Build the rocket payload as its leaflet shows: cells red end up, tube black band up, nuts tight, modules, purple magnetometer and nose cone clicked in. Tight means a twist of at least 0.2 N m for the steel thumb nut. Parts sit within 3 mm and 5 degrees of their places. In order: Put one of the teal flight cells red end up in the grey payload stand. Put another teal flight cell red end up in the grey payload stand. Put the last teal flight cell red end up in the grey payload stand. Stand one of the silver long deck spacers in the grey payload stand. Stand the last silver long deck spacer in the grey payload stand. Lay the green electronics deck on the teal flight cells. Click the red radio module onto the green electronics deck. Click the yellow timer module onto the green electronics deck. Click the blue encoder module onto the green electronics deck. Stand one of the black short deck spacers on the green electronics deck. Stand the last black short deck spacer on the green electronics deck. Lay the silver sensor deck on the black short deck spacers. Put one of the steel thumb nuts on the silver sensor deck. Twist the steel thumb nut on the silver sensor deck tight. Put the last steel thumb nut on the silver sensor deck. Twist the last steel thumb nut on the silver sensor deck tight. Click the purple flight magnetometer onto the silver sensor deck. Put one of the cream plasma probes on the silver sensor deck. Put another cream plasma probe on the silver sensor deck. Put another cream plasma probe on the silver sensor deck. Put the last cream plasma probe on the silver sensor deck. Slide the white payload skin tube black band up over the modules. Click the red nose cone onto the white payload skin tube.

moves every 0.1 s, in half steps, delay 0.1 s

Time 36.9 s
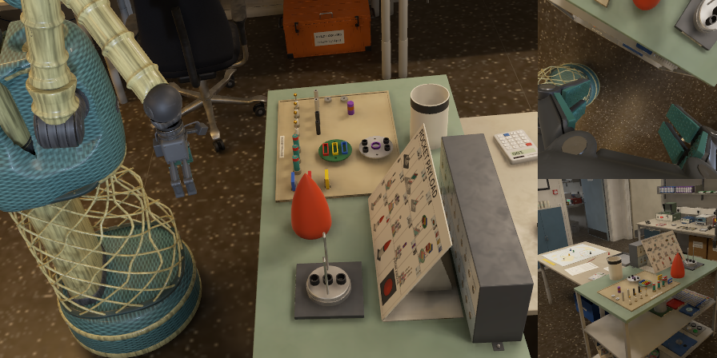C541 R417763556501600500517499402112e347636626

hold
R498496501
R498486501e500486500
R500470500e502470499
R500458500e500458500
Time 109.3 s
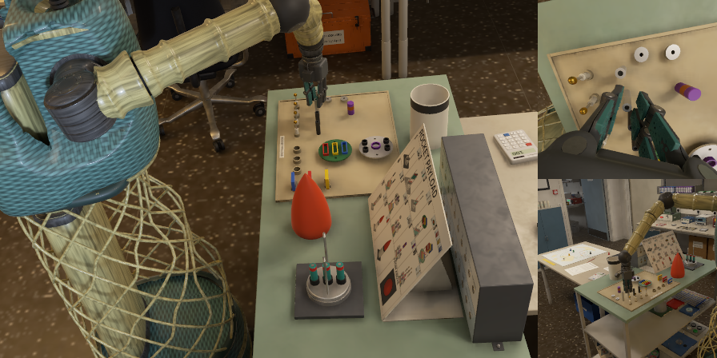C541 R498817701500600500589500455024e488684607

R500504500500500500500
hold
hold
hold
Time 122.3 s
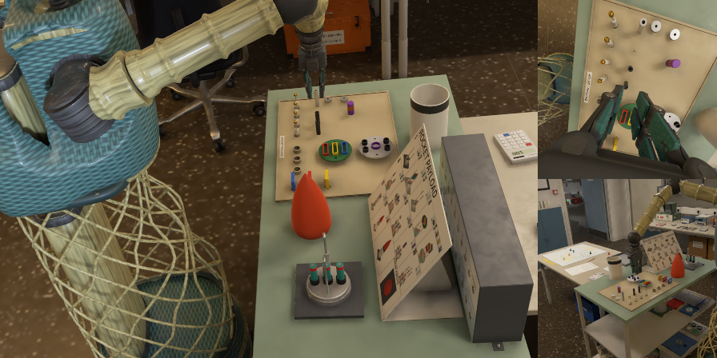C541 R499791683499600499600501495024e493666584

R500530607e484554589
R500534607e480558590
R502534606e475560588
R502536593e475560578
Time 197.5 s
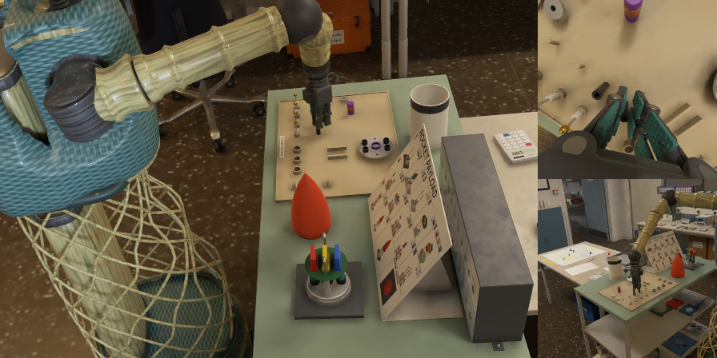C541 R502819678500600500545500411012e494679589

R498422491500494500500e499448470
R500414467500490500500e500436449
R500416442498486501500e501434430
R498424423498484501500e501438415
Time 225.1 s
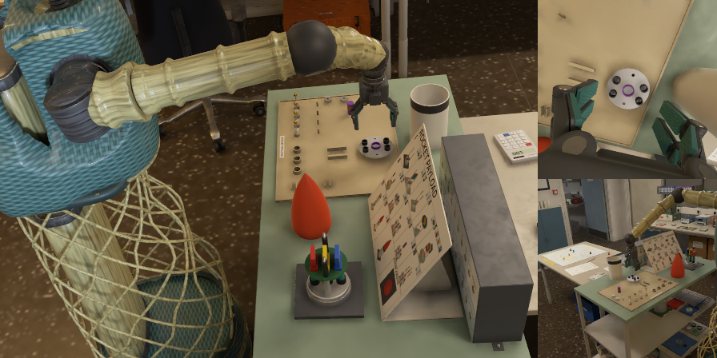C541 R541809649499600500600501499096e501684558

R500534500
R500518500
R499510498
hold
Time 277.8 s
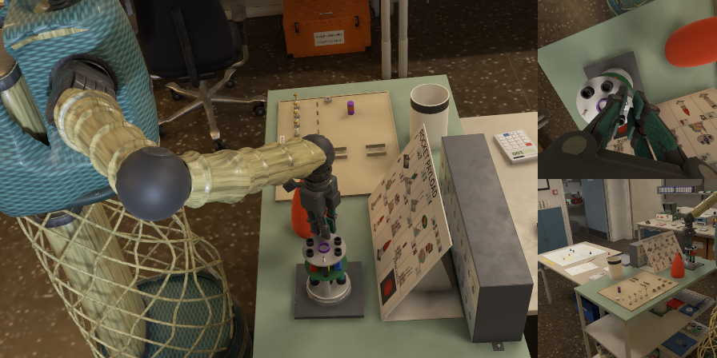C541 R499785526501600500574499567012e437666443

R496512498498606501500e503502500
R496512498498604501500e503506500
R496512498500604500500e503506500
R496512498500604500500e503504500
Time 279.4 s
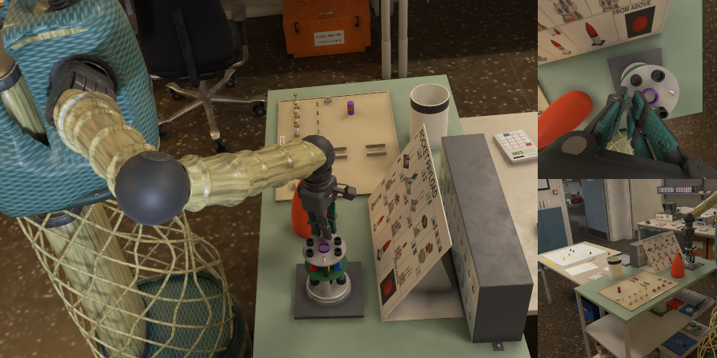C541 R499785525501600500426500433012e436667442

R497512502501604502500e506508501
R497512502501604502500e503504500
R497512502501602502500e504504502
R497512502500570500500e503506500
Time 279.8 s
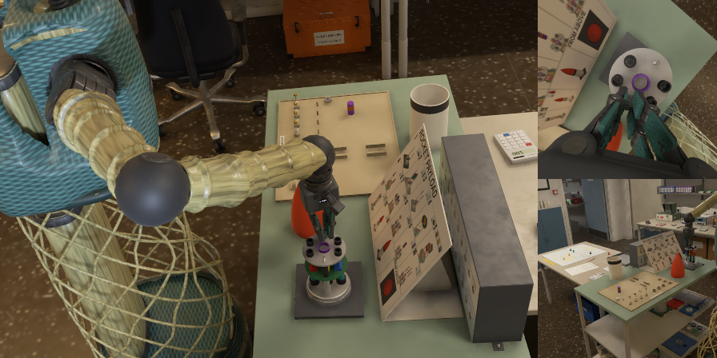C541 R499785525500600500400500502012e436667442

R497512502500530500500
hold
hold
R498504504
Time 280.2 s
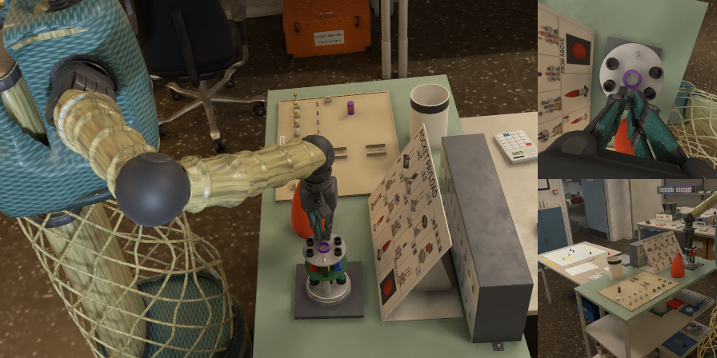C541 R499785525501600499401501514012e436667442

R498496504501494502500
R500496503501460502500
R500496500500422500500e498502497
R498498501500402500500
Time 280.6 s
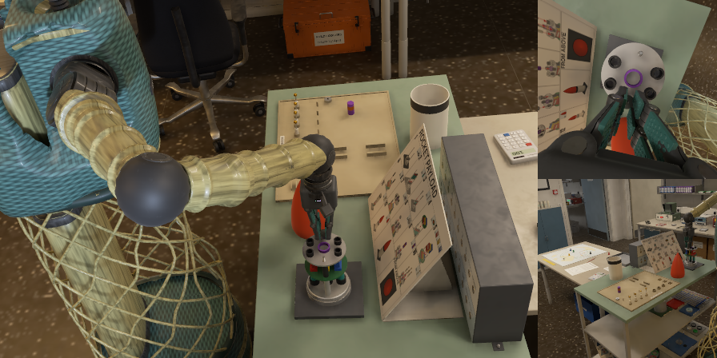C541 R499785526500600500400500493012e436667442

R498500501500398500500e499500498
R501500502500398500500
R500500500501398502500e499502498
R498498501500400500500
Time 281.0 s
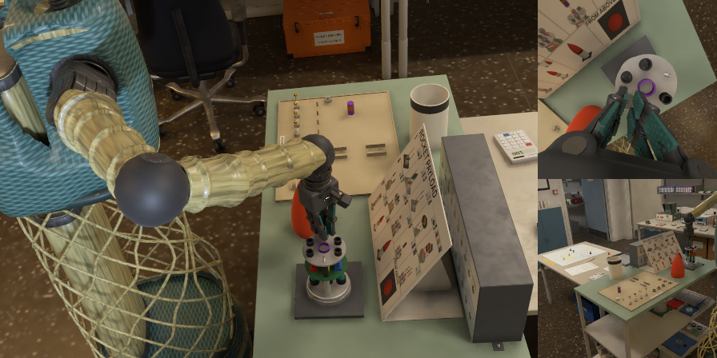C541 R499785525500600500432500427012e436667442

R498500501500400500500e500502500
R501500502500398500500
R500500500500398500500e500500500
R498498501500398500500
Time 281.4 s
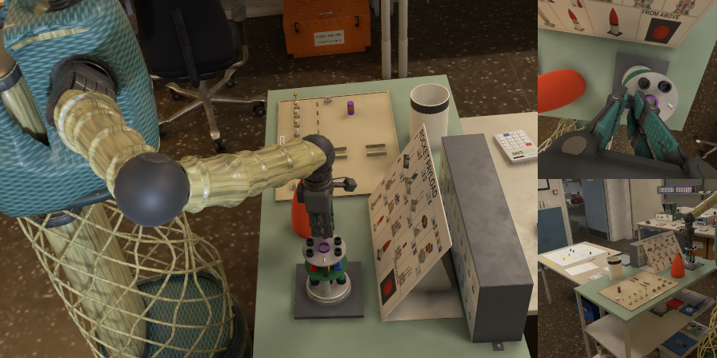C541 R499785525500600500501500400012e436667442

R498500501500398500500e500502500
R498500501500398500500
R500500500500400500500e499502498
R501498502500398500500
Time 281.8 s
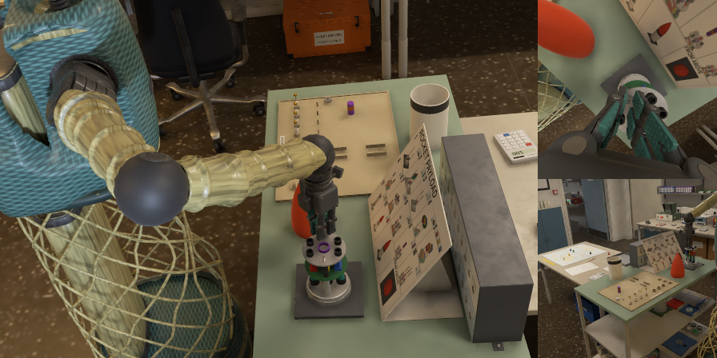C541 R499785525500600500570500429012e436667442

R500500503500398500500e500498500
R498500501500398500500
R498498501500400500500e499504498
R500498503500400500500
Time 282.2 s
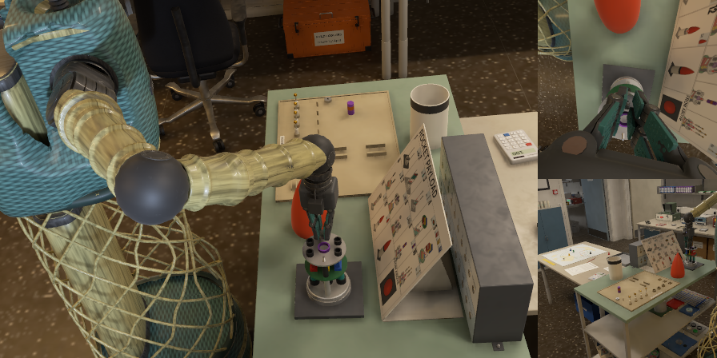C541 R499785525500600500600500497012e436666442

R498500501500398500500e500502500
R498500501500398500500
R498500501500400500500e499502498
R500498503500398500500
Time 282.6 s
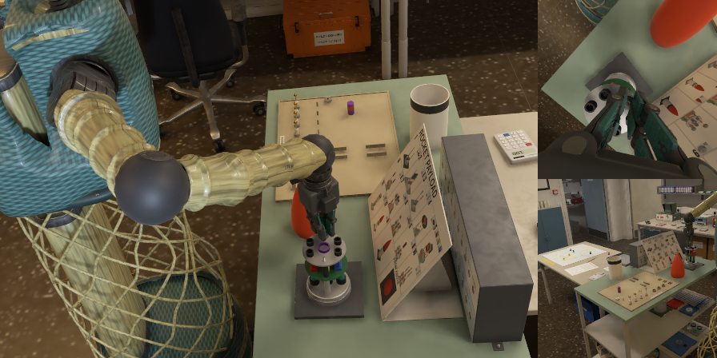C541 R499785525500600500569500573012e436666442

R501500502500398500500e502504499
R501500502500398500500
R498500501501398502500e499500498
R498498501500398500500
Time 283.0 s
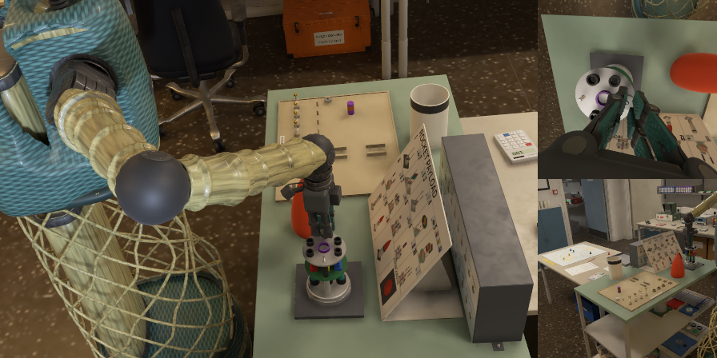C541 R499785526500600500508500600012e436666443

R498498501500400500500e499504498
R498502501500418500500
R498512501500458500500
R500514500500506500500
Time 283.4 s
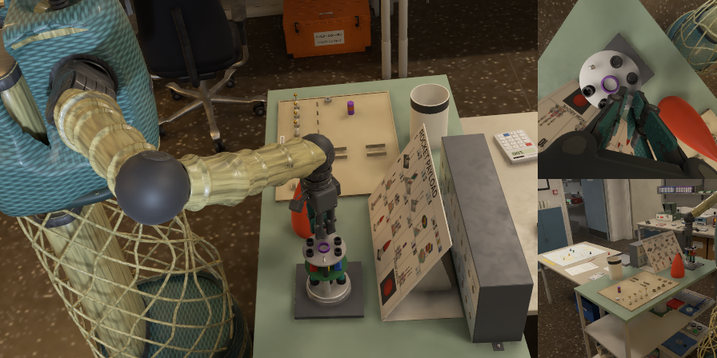C541 R499785526500600500447500585012e437666443

R500512500500558500500
R500512500500592500500e503508500
R500512500501604502500e502510499
R499512498501604502500e502510499
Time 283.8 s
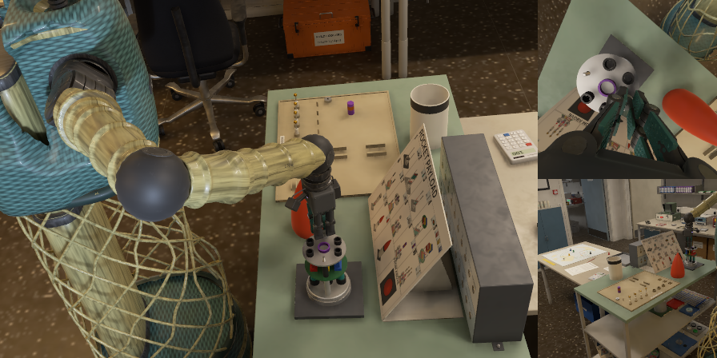C541 R499785526501600500489500599012e437667443

R499514498500604500500e503506500
R499514498500604500500e503506500
R499514498500604500500e503506500
R499514498501604502500e503506500
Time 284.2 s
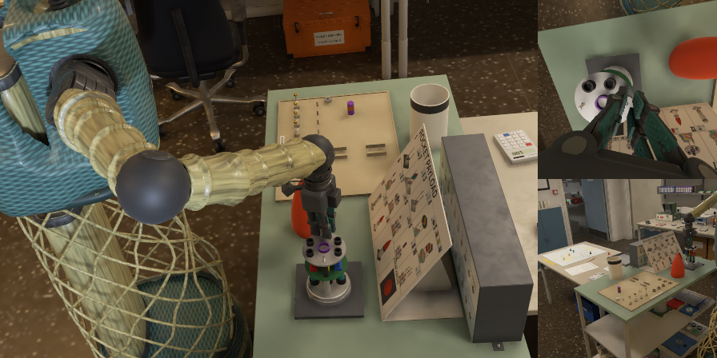C541 R499785526501600500560500580012e437667443

R498514497501604502500e502506499
R498514497500606500500e503506500
R496514498498606501500e503504500
R496514498500604503500e503506500
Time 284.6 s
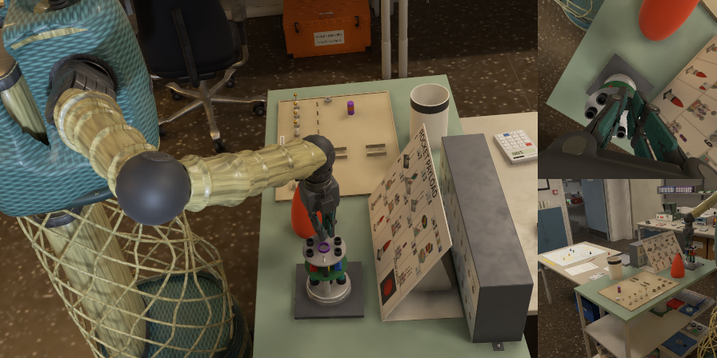C541 R499785526501600500599499516012e437667442

R496514498501604502500e502506499
R496514498500604500500e502504499
R496514498498604501500e504508499
R494514499500604503500
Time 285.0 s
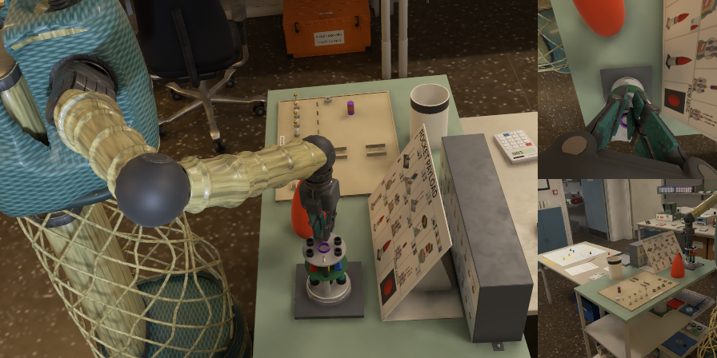C541 R499785526501600500583499444012e436668442

R494514499501604502500
R494514499500604500500e504504502
R494514499500604503500e504506502
R496514501500604503500e506510501
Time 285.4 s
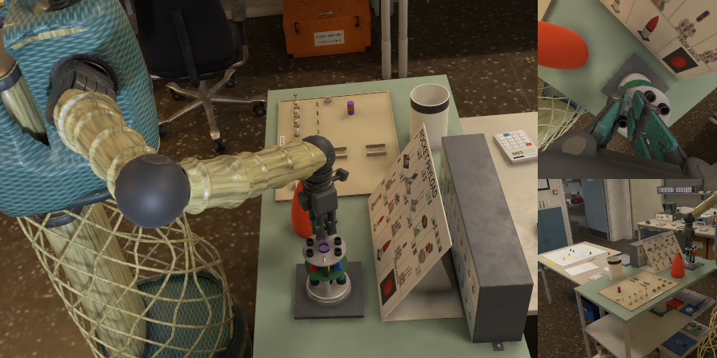C541 R499785525501600500521500402012e436668442

R496514501500604503500
R496514501500604500500
R496514501500606500500e503506500
R497514500501606502500e502510499
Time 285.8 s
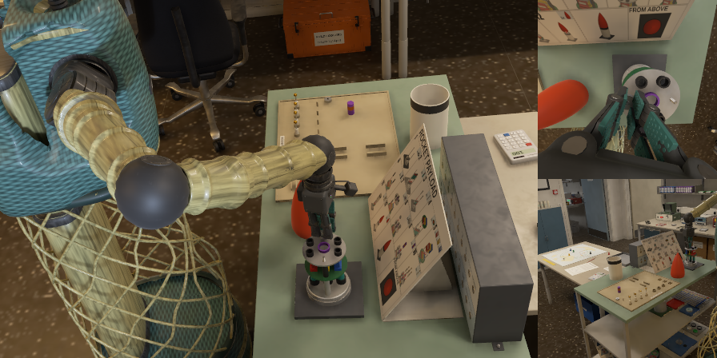C541 R499785526501600500448500414012e436669442

R497514500501606502500e503508500
R498514501500604500500e504506502
R498514501498604501500e506508501
R497514502500602500500
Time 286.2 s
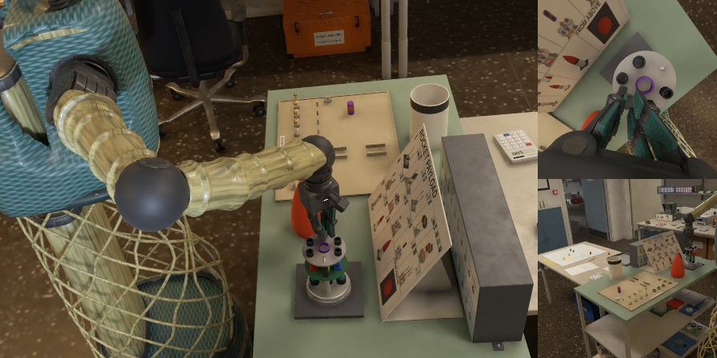C541 R499785525500600500404500474012e436670441

R498514501500572500500
R500514500501532502500
R500514500
hold
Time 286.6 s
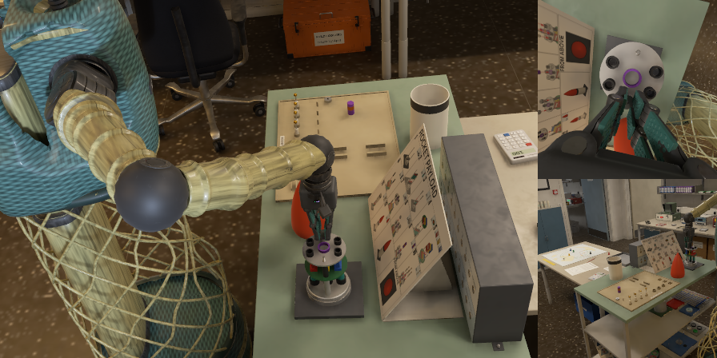C541 R499785526500600500401500514012e436669441

hold
R500506500
R500498500500498500500
R500496500500468500500
R498496501500428500500e499502498
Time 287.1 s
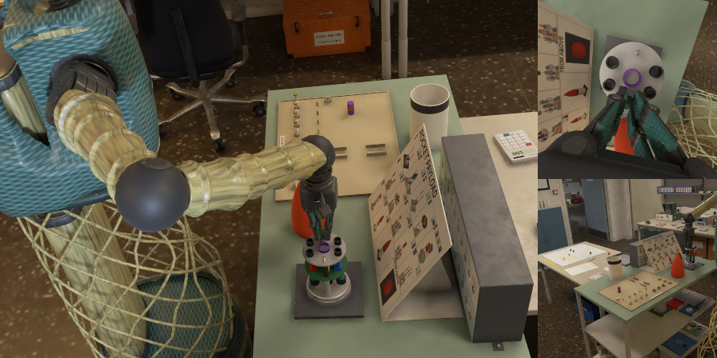C541 R499785525500600500401500510012e435669441

R498496501500404500500
R498498501500400500500e500502500
R500500500500398500500
R500502500500398500500e501500502
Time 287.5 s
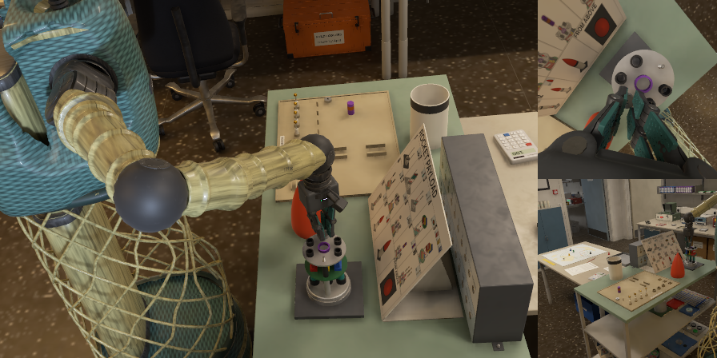C541 R499785525500600500417500444012e435669441

R500500503500400500500
R498500501500400500500e501502502
R498498501500398500500
R500500500500398500500e501500502
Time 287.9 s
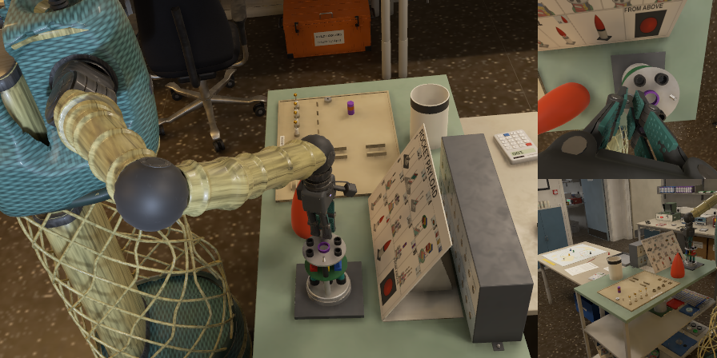C541 R499785525500600500478500402012e435669441

R500500500500398500500
R500500500498398501500e501498502
R500498503500398500500
R500498503500400500500e500500500
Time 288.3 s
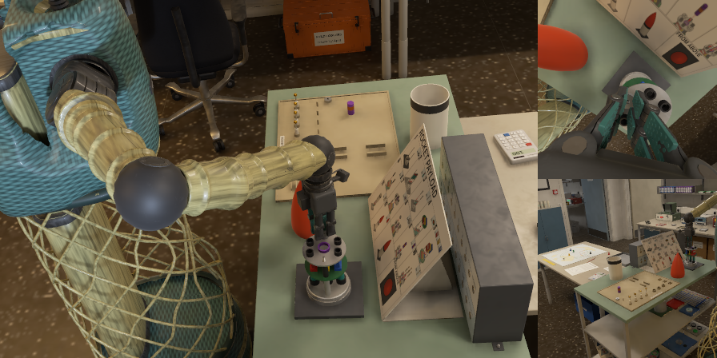C541 R499785525500600500552500415012e435669441

R498498501500398500500
R498500501500398500500e500498500
R501500502500400500500
R501500502500400500500e502504499
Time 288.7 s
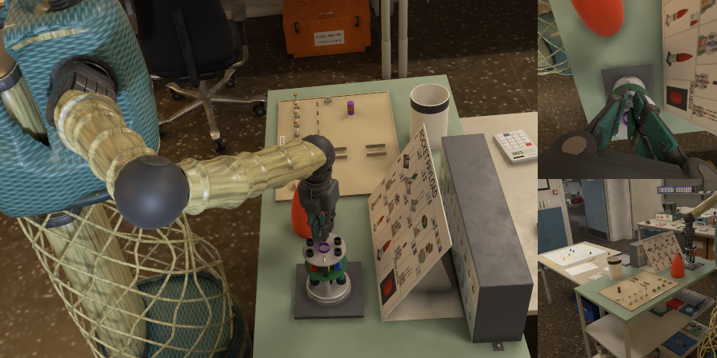C541 R499785525500600500596500474012e436668442

R500498503500398500500
R498500501500398500500e499500498
R498500501500398500500
R498498501500398500500e499502498
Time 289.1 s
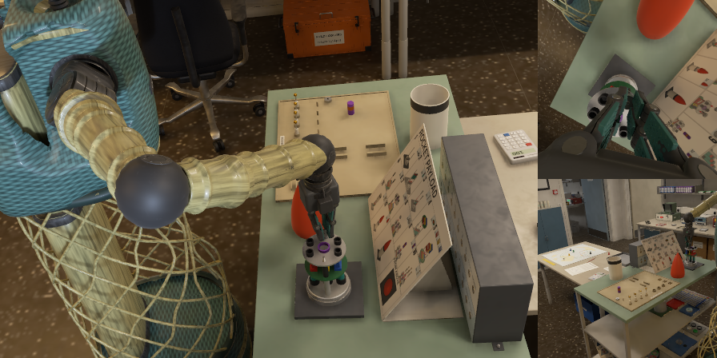C541 R499785525500600500588500548012e436668442

R498498501500398500500
R498500501500400500500e500500500
R500500503500400500500
R500498503501398502500e499500498
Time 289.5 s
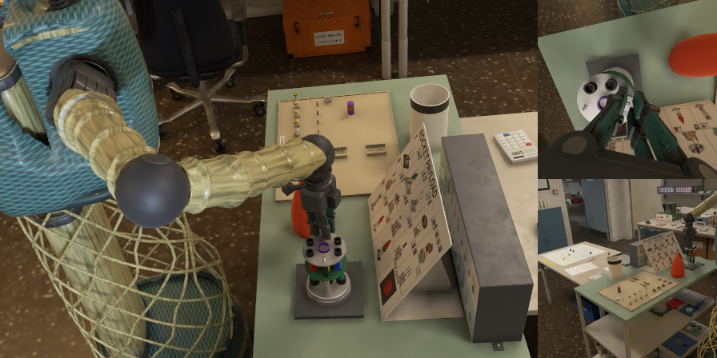C541 R499785526500600500531500595012e436668442

R500498500501398502500
R500500500500398500500e499500498
R500502503502412499500
R498510501500450500500
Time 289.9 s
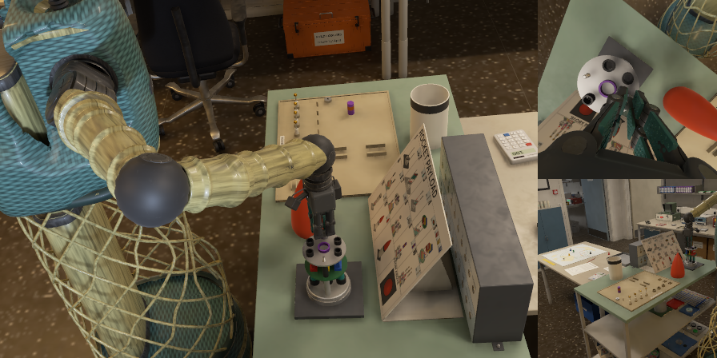C541 R499785526500600500457500590012e436668442

R498514501500496500500
R498514501500548500500e504504502
R500514500500588500500e503510500
R499514498501602502500e502510499
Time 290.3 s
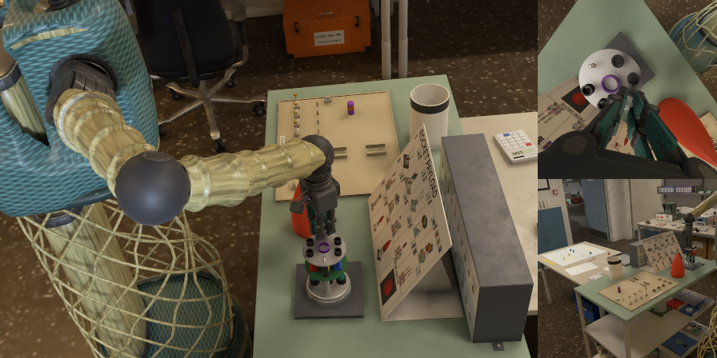C541 R499785526501600500466501594012e436668442

R499514498501604502500e503506500
R499514498501606502500e503506500
R497514500501606502500e503508500
R499514498500606500500e503506500
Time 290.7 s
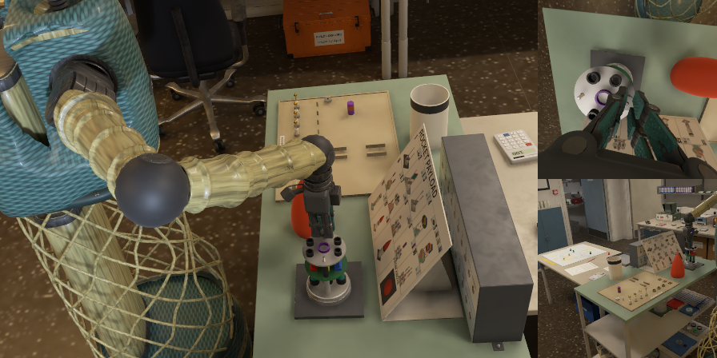C541 R499785526500600500540500591012e436668442

R498514501500606500500e506510501
R498514501500604500500e506508501
R498514501501604502500e504506502
R500514500501606502500e503506500
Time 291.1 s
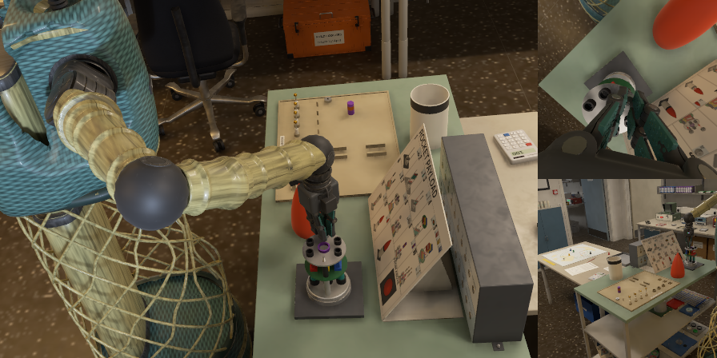C541 R499785525500600500595500530012e436669441

R500514500500606500500e504506502
R499514498500604500500e504506502
R497514500500606500500e503506500
R500514500500606500500e506508501
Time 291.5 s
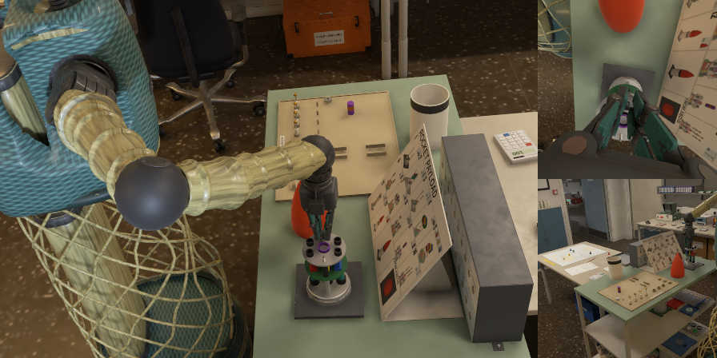C541 R499785525501600500593499464012e436669441

R500514500498606501500e506506501
R500514500500604500500e504506502
R500514500500604500500e503506500
R502516499500606500500e506508501
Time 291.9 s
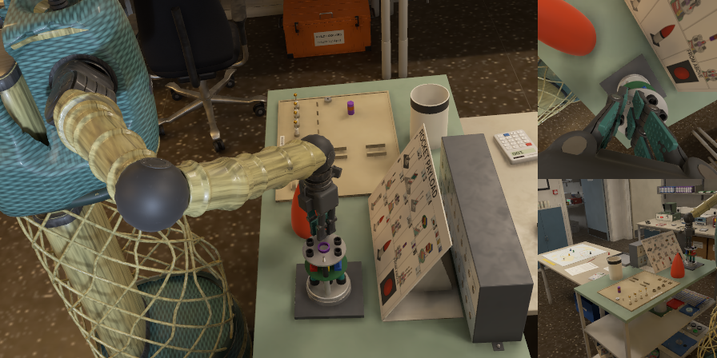C541 R499785526501600500543500410012e436670441

R502516499500606500500
R502516499500606500500
R499516498501606502500e503506500
R500516497500604500500e502510499
